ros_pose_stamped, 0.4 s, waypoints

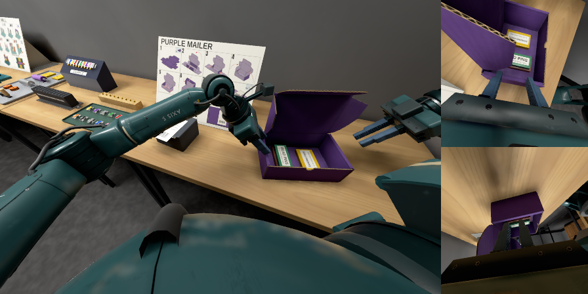R 275 -484 112, 21 61 -77, -94 33 1, 19. L 359 -229 88, -21 -61 -76, -94 33 0, 50. Base. Head -16 48. Camera 105 -22 399, 65 -19 -74, -28 -96 0
right_pose: {position: {x: 0.2751, y: -0.4843, z: 0.1118}, orientation: {x: -0.541, y: 0.769, z: 0.201, w: 0.275}}
right_gripper: {position: 0.0189}
left_pose: {position: {x: 0.3585, y: -0.2294, z: 0.0877}, orientation: {x: 0.543, y: -0.766, z: 0.200, w: 0.280}}
left_gripper: {position: 0.0503}
base: {forward: 0.0000, left: 0.0000, turn_left: 0.000}
head: {pan: -0.286, tilt: 0.830}

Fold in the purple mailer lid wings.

right_pose: {position: {x: 0.3096, y: -0.5445, z: 0.1488}, orientation: {x: -0.539, y: 0.767, z: 0.205, w: 0.282}}
right_gripper: {position: 0.0000}
left_pose: {position: {x: 0.3580, y: -0.2316, z: 0.0637}, orientation: {x: 0.542, y: -0.767, z: 0.199, w: 0.278}}
base: {forward: 0.0001, left: 0.0000, turn_left: 0.000}
